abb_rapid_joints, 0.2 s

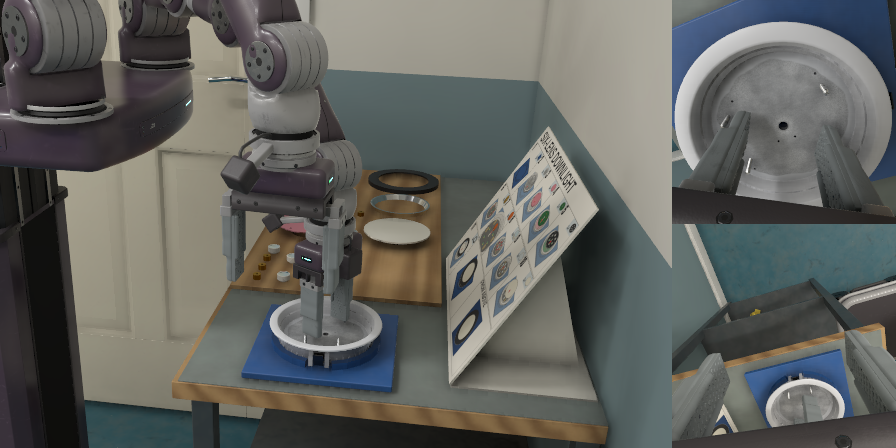R joints 34 25 29 88 0 37 -118, 401 -418 221, 0 0 -100, -99 11 0, 94. L joints -46 75 13 49 0 43 16, 424 -193 49, 0 0 -100, 51 86 0, 54. Torso joints 808. Base. Camera 527 -1125 553, -9 93 -36, 99 11 4
T_ROB_R: MoveAbsJ [33.8,25.0,29.2,88.5,-0.2,37.1,-117.5], vmax, fine, tool0;
T_ROB_R: g_MoveTo 94.0;
T_ROB_L: MoveAbsJ [-46.3,74.7,12.7,49.1,0.1,43.1,15.7], vmax, fine, tool0;
T_ROB_L: g_MoveTo 53.8;
Set_torso [808.3];
Set_base [0.0,0.0,0.0];

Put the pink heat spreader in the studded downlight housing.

T_ROB_R: MoveAbsJ [32.9,24.3,29.9,89.6,-0.2,36.1,-116.6], vmax, fine, tool0;
T_ROB_L: MoveAbsJ [-45.9,69.3,14.6,53.7,0.1,42.1,14.3], vmax, fine, tool0;
